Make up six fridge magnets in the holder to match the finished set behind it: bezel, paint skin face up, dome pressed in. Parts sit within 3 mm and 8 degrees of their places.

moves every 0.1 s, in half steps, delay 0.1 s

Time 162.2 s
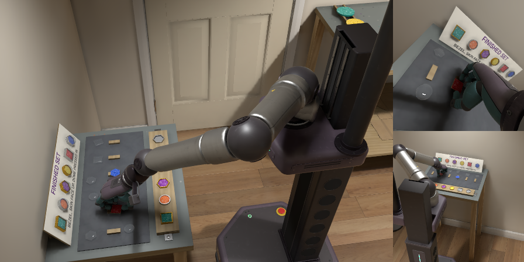C545 R436771435500600500400500503019t517523607i517571608m506543574r490540566l479539559e529666409

hold
Ri500495500
Rt500498499i500499499
Rt500500498i501497498m500500499r500500499l500500499
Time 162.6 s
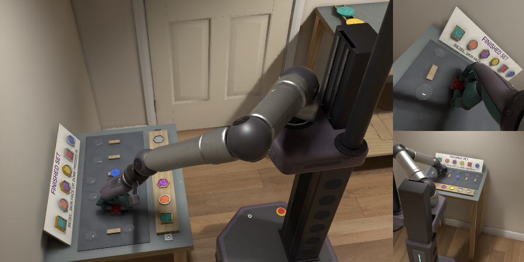C545 R436771435500600500400500503014t517526607i517568608m506543574r490540566l479539559e529666409

Rt500501498m500500497r500500497l501500497
R500498502t500503499
R500490502i500497500m500500497r500500497
R503480504m500500497r500500497l500500498
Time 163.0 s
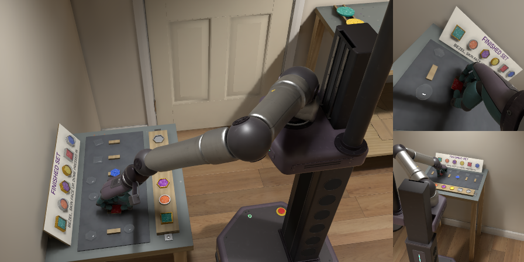C545 R436771435500600500400500503015t517526606i518567607m507543571r490540563l479539557e529666409

R509464517m500500497
R521454537498498500500m500500497r500501498l500501498
R537452568498494500500
R553458598500492500500
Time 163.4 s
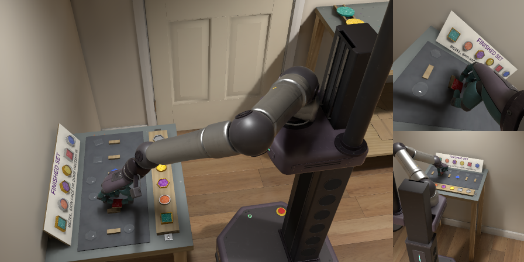C545 R438766437500600500400500503014t517526606i517567608m507543568r491540561l479539555e530662409

R562472615500490500500i501496498m500501499r499501499l500501499
R565486620500490500500e482520503
R565496622500490500500
R565498622500490500500
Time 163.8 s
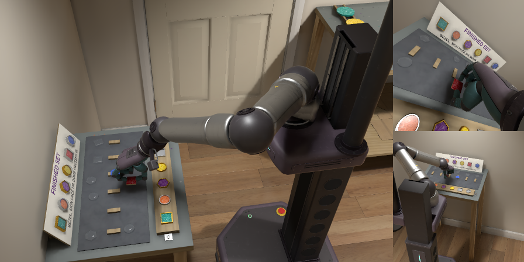C545 R448760458500600500400500497015t517526606i517567608m507544566r490541559l478541554e530661410

R565498622500490500500
R565500622500490500500
R560500615500490500500
R556502604500492500500
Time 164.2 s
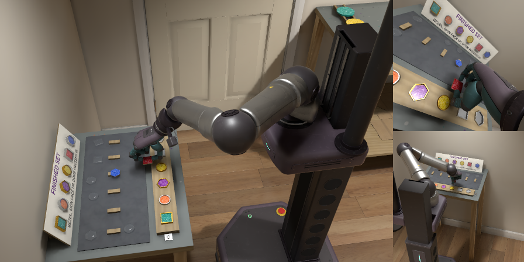C545 R459760479500600500400500490015t517526606i518567608m507544566r490541559l478541554e521666414

R544506581500494500500
R531510555
R518510529
R508510513
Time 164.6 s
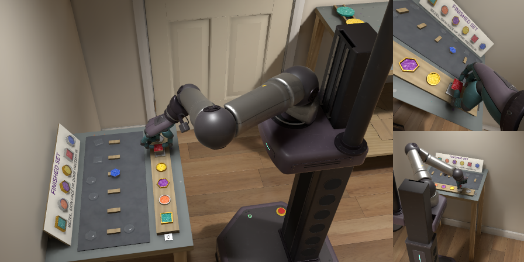C545 R466762492500600500401500487015t517526606i518567608m507544566r490541559l478541554e510670422

Re496512503
hold
hold
hold
